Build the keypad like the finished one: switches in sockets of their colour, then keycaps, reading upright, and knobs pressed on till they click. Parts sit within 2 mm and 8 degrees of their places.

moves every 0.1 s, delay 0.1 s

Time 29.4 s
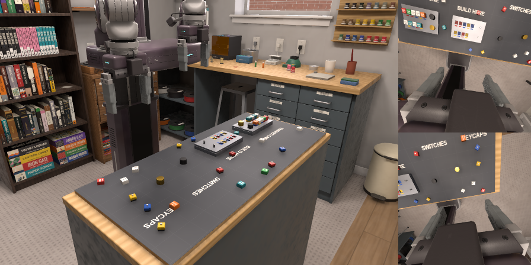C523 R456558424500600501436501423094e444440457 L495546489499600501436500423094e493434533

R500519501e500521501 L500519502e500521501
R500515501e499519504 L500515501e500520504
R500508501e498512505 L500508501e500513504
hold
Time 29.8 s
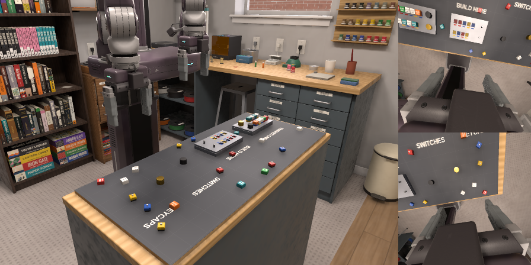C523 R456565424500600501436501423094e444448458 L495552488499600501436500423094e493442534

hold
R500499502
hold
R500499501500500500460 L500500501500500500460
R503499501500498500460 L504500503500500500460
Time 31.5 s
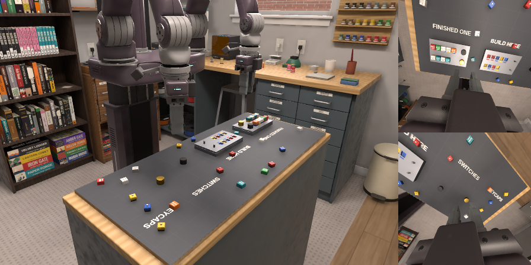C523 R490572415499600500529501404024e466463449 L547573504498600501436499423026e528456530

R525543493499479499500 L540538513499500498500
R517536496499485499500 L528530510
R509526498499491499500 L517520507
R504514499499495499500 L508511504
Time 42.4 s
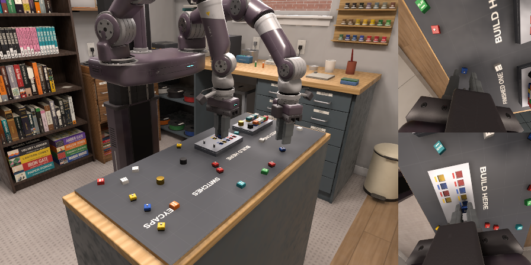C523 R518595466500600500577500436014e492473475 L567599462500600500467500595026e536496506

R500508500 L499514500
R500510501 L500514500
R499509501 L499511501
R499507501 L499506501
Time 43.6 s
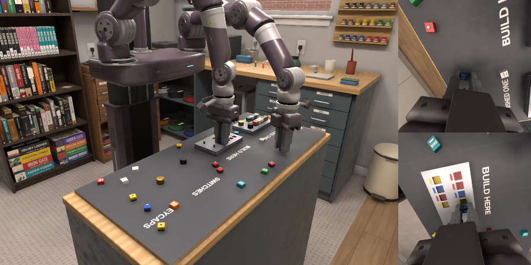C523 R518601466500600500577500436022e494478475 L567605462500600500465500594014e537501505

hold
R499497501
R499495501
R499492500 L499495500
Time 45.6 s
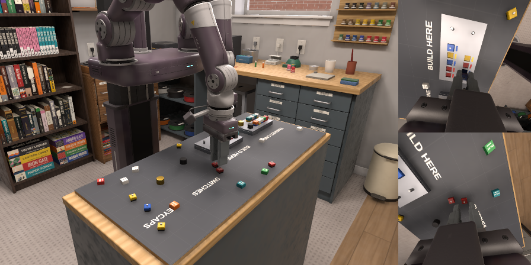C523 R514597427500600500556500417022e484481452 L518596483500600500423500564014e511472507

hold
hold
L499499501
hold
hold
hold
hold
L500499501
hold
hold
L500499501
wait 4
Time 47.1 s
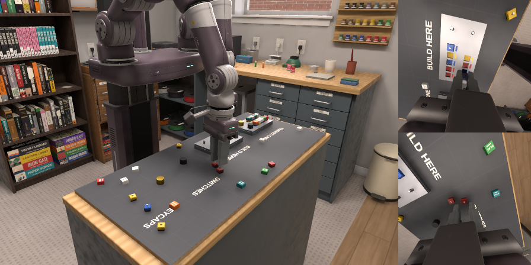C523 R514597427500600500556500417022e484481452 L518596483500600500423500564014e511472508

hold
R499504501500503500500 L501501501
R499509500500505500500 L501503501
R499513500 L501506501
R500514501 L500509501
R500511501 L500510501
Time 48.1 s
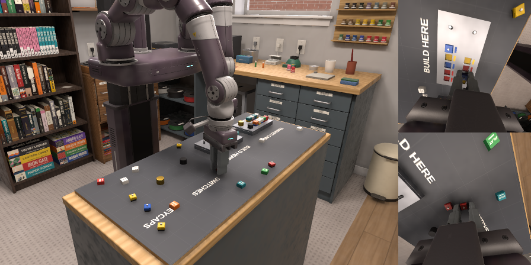C523 R514604427500600500553500415022e486487451 L519601483500600500423500564014e512477505

hold
hold
L500499501
hold
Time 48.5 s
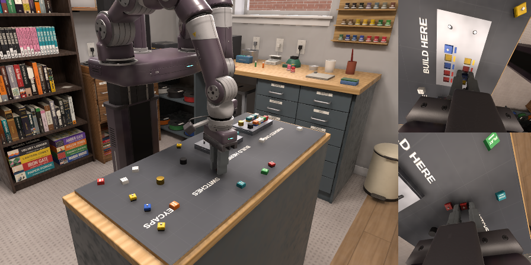C523 R514604427500600500553500415022e486487451 L519601483500600500423500564014e511477505

hold
hold
R499499502500500500478 L500499501500500500510
hold
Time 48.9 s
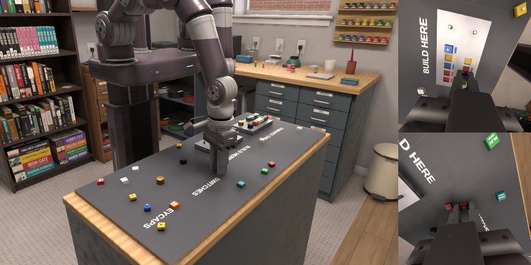C523 R514604427500600500553500415022e486487451 L519601483500600500423500564017e512477505

hold
hold
R500497501 L499497501
R500492501 L499493501
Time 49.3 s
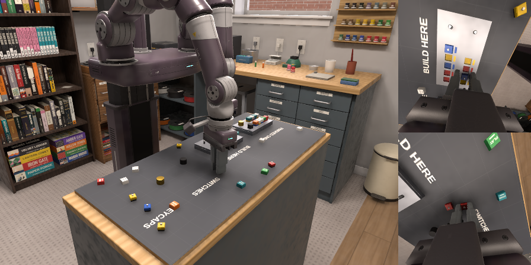C523 R514604427500600500553500415014e486487451 L519601483500600500423500564024e511477505

R500485504 L500487503500501500500
R500479510500499500500 L501480508500504500500
R500478520500497500500 L503479515500510500500
R500483535500494500500 L505484524500518500500
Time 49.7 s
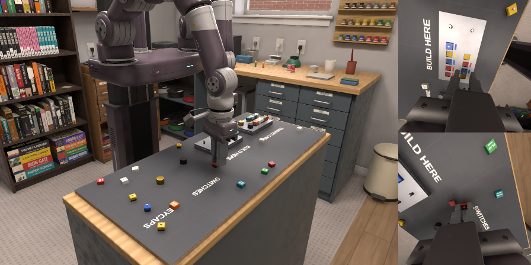C523 R514597431500600500554500416014e485480454 L519594486500600500427500569024e511470509

R501489550500491500500 L507490533500525500500
R503495561501489500500 L509495540501531500500
R503498566501488500500 L510499544501534500500
R502500567501488500500 L510500545500534499500
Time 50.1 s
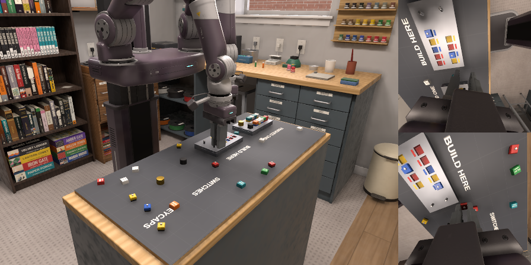C523 R514594454500600499566499425014e488473468 L523592501500600500461500592024e516466516

R501500562501489500500e507497522 L509500541500531499500e513497520
R501501553501491500500 L507500534501527500500e512499517
R501501541500493500500e507499518 L505500526501521500500e509500515
R501500526500496500500e503500518 L503499516500514500500e504500512
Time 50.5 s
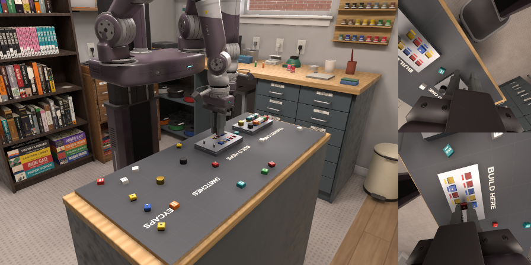C523 R515594475500600499575499434014e492471481 L526592515500600500499500600024e521465523

R500500515501497500500 L502499509500508500500
R499500507
hold
hold
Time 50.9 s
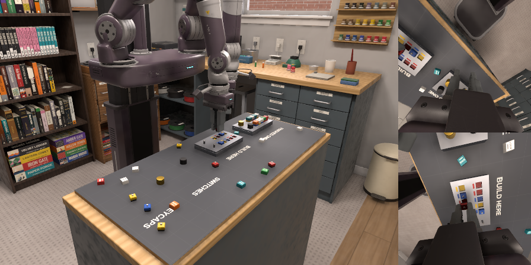C523 R515595479500600500577500436014e492471484 L526592518500600500506500600024e522464524

hold
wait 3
L498500500
hold
hold
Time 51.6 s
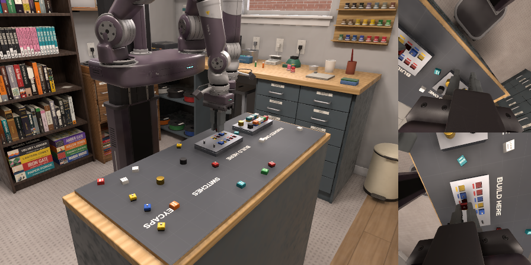C523 R515595479500600500577500436014e492471484 L526592517500600500506500600024e522465524

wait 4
R499501500
R499504500
R499508500
R499510500
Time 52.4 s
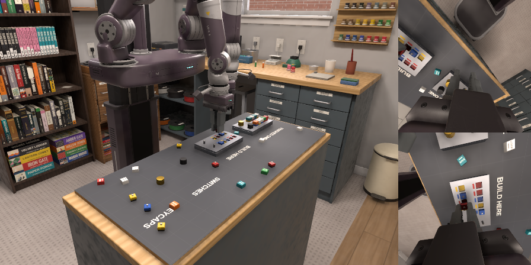C523 R515596479500600500577500436014e493473483 L526592517500600500506500600024e522465524

R499509500
R499507500
R499506500
R499505501
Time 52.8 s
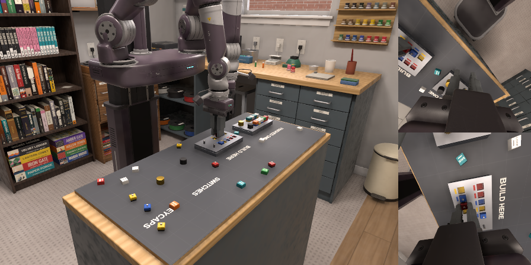C523 R515599478500600500577500436014e494476483 L526592517500600500506500600024e522465524

R500504501
hold
hold
R499499501
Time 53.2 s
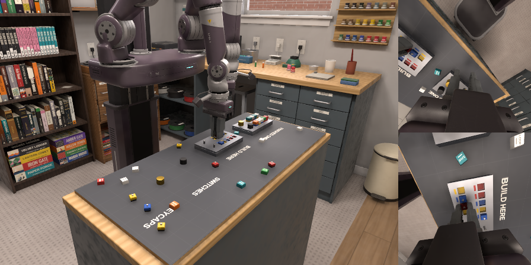C523 R515601478500600500577500436014e494476483 L526592517500600500506500600024e522465524

hold
hold
hold
hold
hold
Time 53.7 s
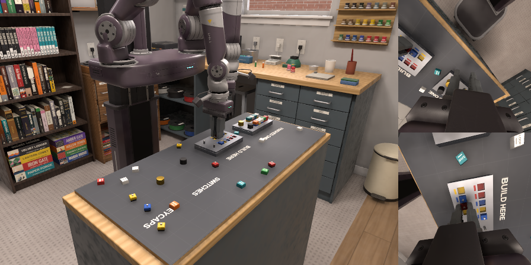C523 R515600478500600500577500436014e494476483 L526592517500600500506500600024e522465524

hold
hold
R499499501500500500510
hold
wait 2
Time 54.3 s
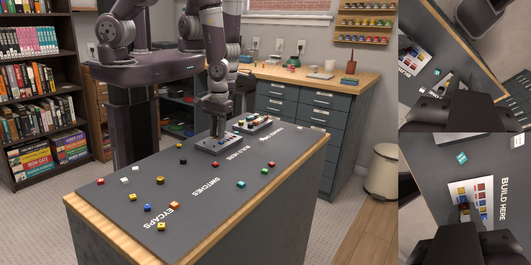C523 R515600479500600500577500436024e494476483 L526592517500600500506500600024e522465524

hold
R500497500
R500494500500501500500
R499491499
R496490495500501500500
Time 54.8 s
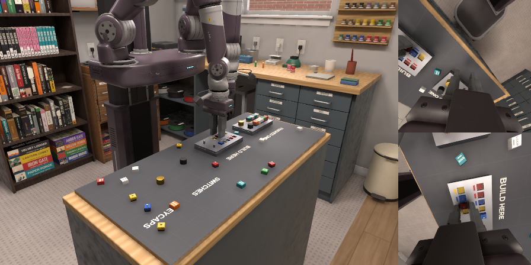C523 R515599478500600500576500435024e494475483 L526592517500600500506500600024e522465524

R491491484500503500500
R486494473500506500500 L498499499
R479497458500510500500 L494499494
R474498447499512500500 L488499488
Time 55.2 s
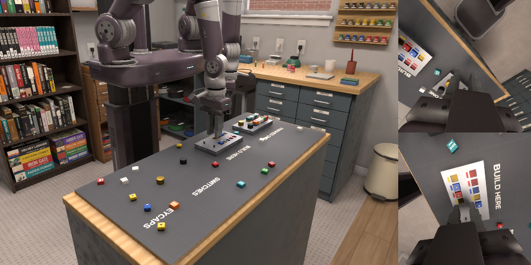C523 R510596468500600500571500429024e489472475 L525592517500600500506500600024e521465524

R470499441499513500500 L479499477
R468499438499514500500 L469500466
R468499438500514500500 L461500457
R468499438499514501500 L456500452
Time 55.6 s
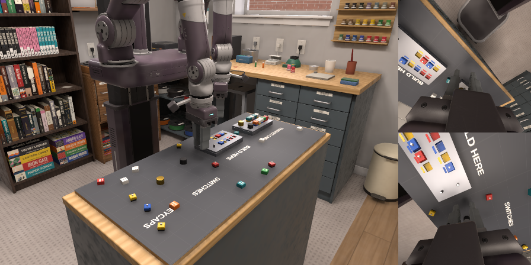C523 R498596443501600501556500417024e479472457 L515592503500600500506500600024e510465516

R468500438499514501500 L453500450
R469499437499514501500 L453500449
R469499438499514500500 L455501451
R469499438499514501500 L458504453
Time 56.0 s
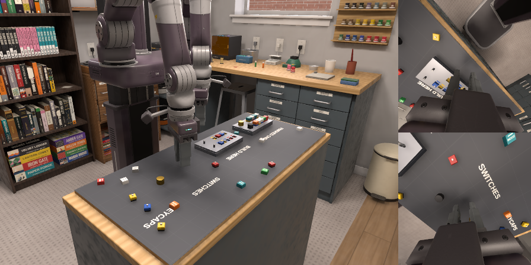C523 R486596417501600501538501408024e468476442 L496592482501600501506499600024e494469507

R470499440499514501500 L464508460
R473499445498512501500 L473510470
R477500454498510501500 L482510480
R482501464499508500500 L490508488
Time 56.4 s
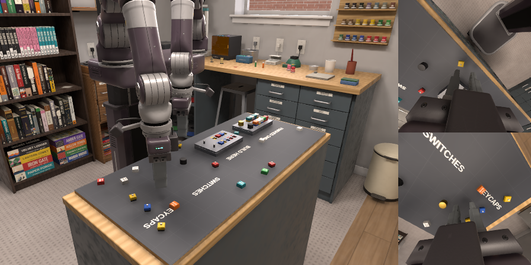C523 R475596394500600501522501402024e458482432 L484597468500600501506499600024e487477502

R488500476499506500500 L496504496
R493500486499504500500
R497500495
hold
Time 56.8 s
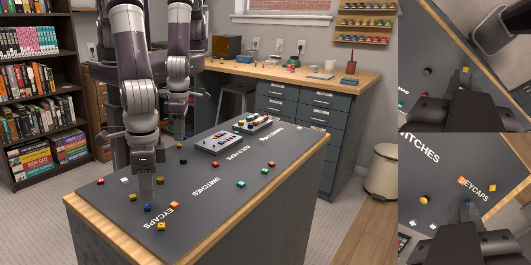C523 R471597387501600501515501401024e455486429 L483598467500600500506500600024e486478501

R500498501
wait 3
R501499501
R501498502 L500499502
R501498502
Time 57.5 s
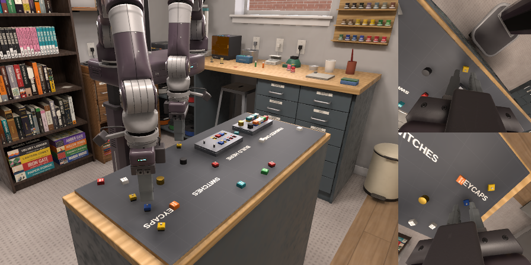C523 R471597386500600500516500401024e455486429 L483598467500600500506500600024e486478501

hold
hold
R500499501
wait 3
L501504502500501500500
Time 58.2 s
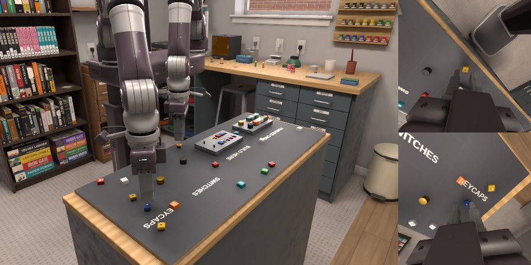C523 R472597387500600500516500401024e456486429 L483598467500600500506500600024e486478501

L501510502500503500500
L501514502
L500514501
L500511501
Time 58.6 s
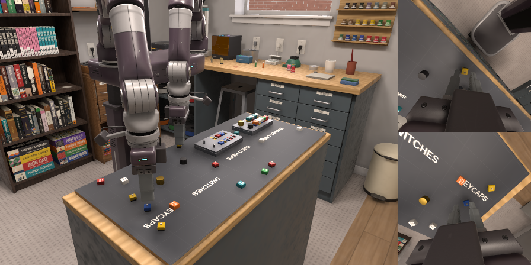C523 R472597386500600500516500401024e456486429 L484603467500600500509500600024e486482499

L500507502
hold
L500500501
hold
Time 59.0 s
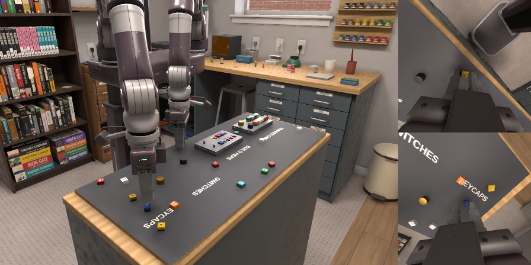C523 R472597387500600500516500401024e456486429 L484605467500600500509500600024e486484498

hold
hold
L500499502500500500476
hold
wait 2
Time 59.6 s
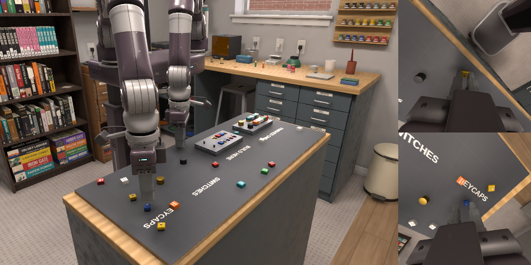C523 R472597387500600500516500401024e456486429 L484605467500600500509500600014e486484498

R501499500 L499496501
R503499498 L499491501
R503499497 L504484501500497500500
L511478502500493500500
L523479504500484500500
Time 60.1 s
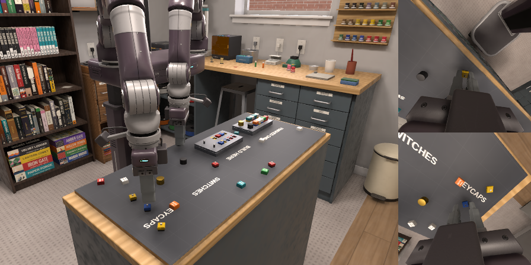C523 R473597385500600500516500401024e456487429 L485601467500600500506500600014e488479500

L537484504500473500500
L550491505500464500500
L558496505500458500500
L557499506500458499500
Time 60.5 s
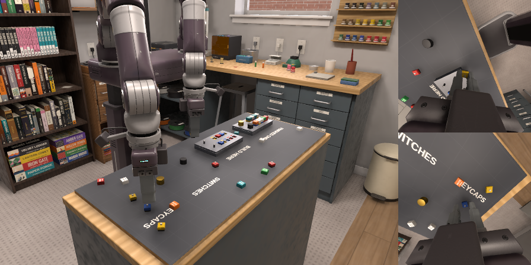C523 R473597385500600500516500401024e456487429 L501595469499600500465500594014e500476503

L549501506500464499500
L537501504500473499500
L524500503500482499500
L513499502500490499500
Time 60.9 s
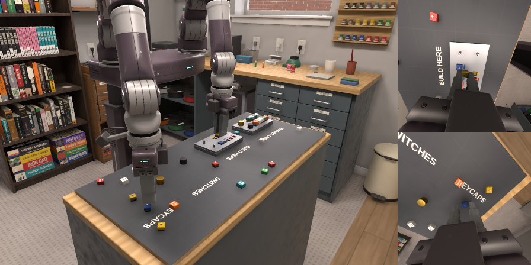C523 R473597385500600500516500401024e456487429 L520595470500600500427500568014e510477504

hold
L501500501
hold
hold
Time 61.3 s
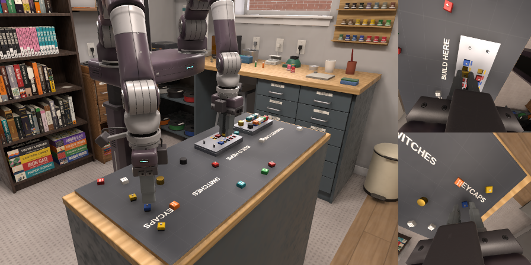C523 R472597385500600500516500401024e456487429 L522596470500600500423500564014e511477504

hold
L500499502
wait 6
R500503502500497501500 L499501501
R500508502500495501500 L499504501
R500513502500496500500 L500508501
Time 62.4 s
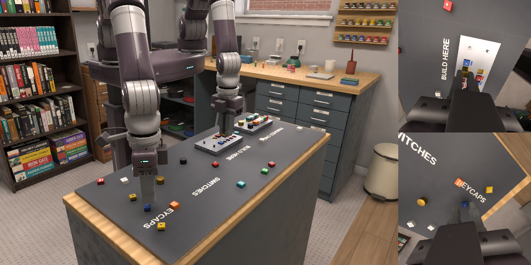C523 R473598385500600500518501402024e456489428 L521596470500600500423500564014e511478504

R500514501 L500510501
R500511501 L500509501
R500506501 L500507501
L500505501
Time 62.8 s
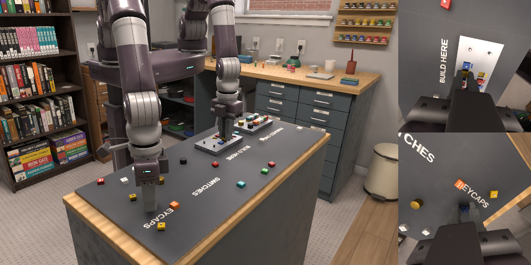C523 R473604385500600501520501402024e457493427 L521600470500600500423500564014e512481503

R500499501499500500500 L500504501
hold
hold
hold
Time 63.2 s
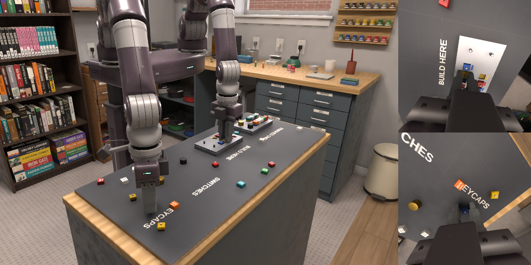C523 R473604385500600500520500402024e457493427 L522601470500600500423500564014e512482502

R500499502500500500476 L500500501500500500510
hold
hold
hold
R499495501 L499496502
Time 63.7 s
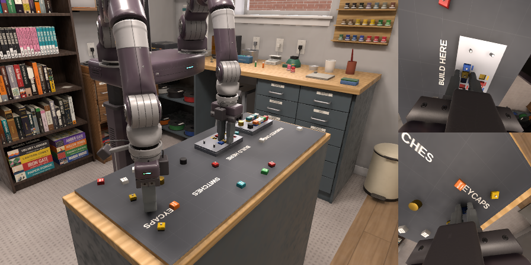C523 R473604385500600500520500402014e457492427 L522602470500600500423500564024e512482502

R499490501 L499491502
R501483504 L501484502
R505478510500498500500 L504478503
R512478520500496500500 L509479507500501500500
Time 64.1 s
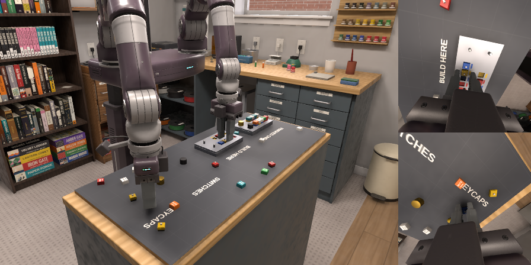C523 R473600386500600500521500402014e457487429 L522597470500600500423500564024e512477504

R519484532500493500500 L514484510500502500500
R525491543500491500500 L518491513500503500500
R530496550501489500500 L522496514500503500500
R533498555501489500500 L525499515500504500500
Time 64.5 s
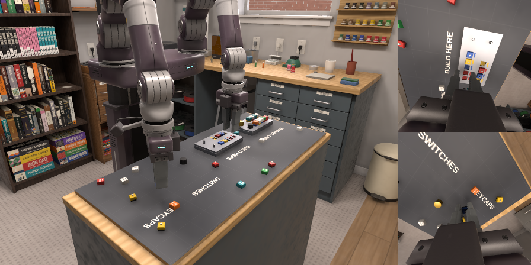C523 R481594400500600499531499405014e464479437 L528592474500600500425500566024e516473508

R534499558501488500500 L525500516500504500500
R534499558501488500500 L525499516500503500500
R534500558501488500500 L525499516500503499500
R534500558501488499500 L525499516500504499500
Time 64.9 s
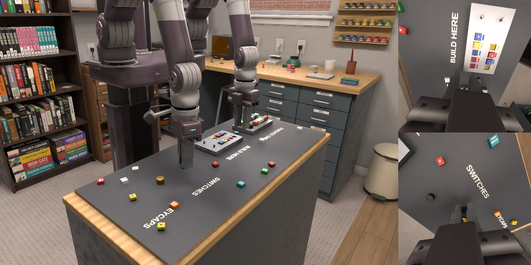C523 R495594423499600499547500411014e475474450 L538592480500600500428500570024e523473512

R534499557501488499500 L524499516500504500500
R534499557501488499500 L524499515500503500500
R534499557501488500500 L525499515500503499500
R533500557501488500500 L525499515501503499500
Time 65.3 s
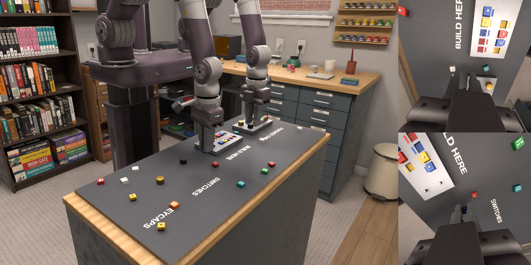C523 R508594446500600499561500421014e485473464 L549592486499600499432500573024e529473516

R533500556501488499500 L524499515501503499500
R529500549501489499500 L520499514500503500500
R523501541501491500500 L517499511500503500500
R517501530501494500500 L512499507
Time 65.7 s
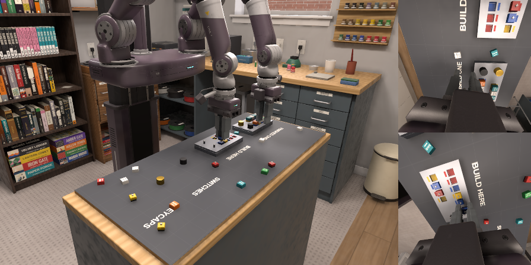C523 R521594467500600499573500432014e492474478 L558592492499600500436500576024e535474520

R511500519501496499500 L507499504500501499500
R506500510 L503499503
hold
R500500501500500500500
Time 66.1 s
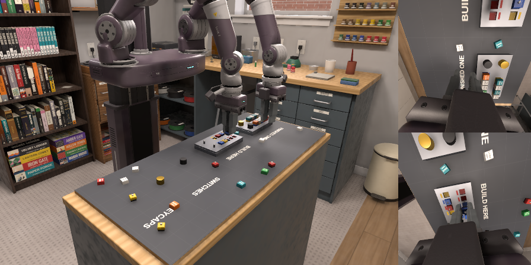C523 R525594474500600500576500435014e494475482 L561592494500600500437500577024e536474521

hold
R499499500
hold
hold
R498499499 L498499499
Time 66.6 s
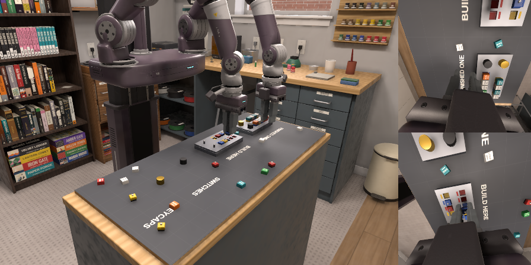C523 R525594474500600500576500435014e494475482 L561592494500600500437500577024e536474521

hold
R498500500
hold
hold
